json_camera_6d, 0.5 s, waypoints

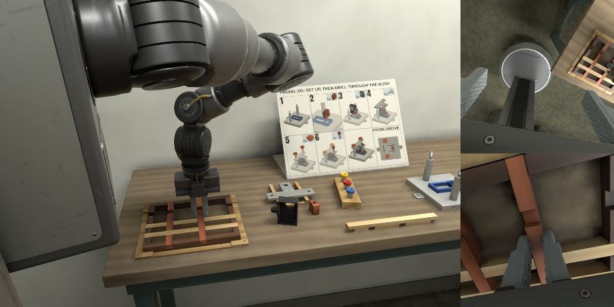R -80 160 882, 4 91 41, 99 -10 11, 15. L -461 -209 632, 5 91 41, 93 -19 32, 110. Base. Camera 525, -5 -91 -41
{"right": {"position": [-0.080, 0.160, 0.882], "rotation": [-0.138, -0.397, 0.907, 0.989, -0.096, 0.108], "gripper": 0.015}, "left": {"position": [-0.461, -0.209, 0.632], "rotation": [-0.373, -0.363, 0.854, 0.926, -0.194, 0.322], "gripper": 0.110}, "base": [0.000, 0.000, 0.000]}

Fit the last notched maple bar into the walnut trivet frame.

{"right": {"position": [-0.079, 0.143, 0.874], "rotation": [-0.134, -0.397, 0.908, 0.990, -0.094, 0.104], "gripper": 0.034}, "left": {"position": [-0.461, -0.209, 0.632], "rotation": [-0.373, -0.363, 0.854, 0.926, -0.194, 0.322], "gripper": 0.110}, "base": [0.000, 0.000, 0.000]}
